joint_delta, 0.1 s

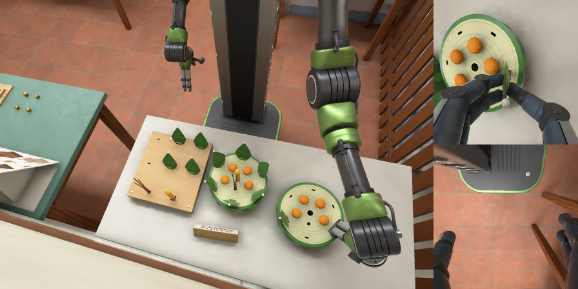R joints -6 -49 110 0 -102 1, 34 -225 742, -1 0 -100, 100 10 -1, 126, tips 0 -75 146, 12 74 147, -12 74 147. L joints 19 38 54 -18 -81 -144, 617 429 906, -31 -22 -93, 48 80 -35, 0, tips 0 7 145, 12 -10 146, -12 -8 146. Torso joints 697. Base. Camera 774 187 1713, -39 -19 -90, -25 96 -9

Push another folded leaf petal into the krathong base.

R501500500499501499500i500500500m500500500 L500499489499511504500t500477488i500524487m500520489 B500500500
